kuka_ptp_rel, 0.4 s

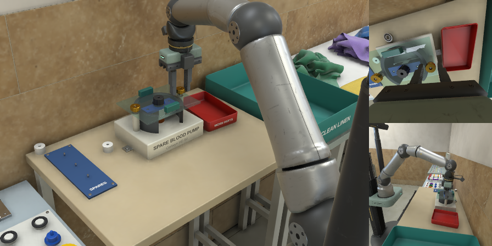R joints 16 38 -2 69 2 73 -10, 634 -181 127, 0 1 -100, -14 -99 -1, 36. Torso joints 415. Camera -239 576 710, 64 -57 -52, -66 -75 1

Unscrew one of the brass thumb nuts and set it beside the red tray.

PTP_REL {A1 -5.86, A2 0.46, A3 -9.98, A4 0.07, A5 6.23, A6 0.22, A7 43.86}
